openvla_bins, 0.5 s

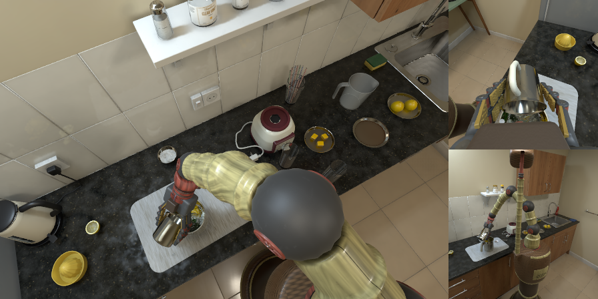R -183 268 817, -34 80 50, -80 -52 29, 79. Base. Camera 1062, -5 -42 -90

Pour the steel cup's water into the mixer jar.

132 123 130 98 109 138 134 128 128 128
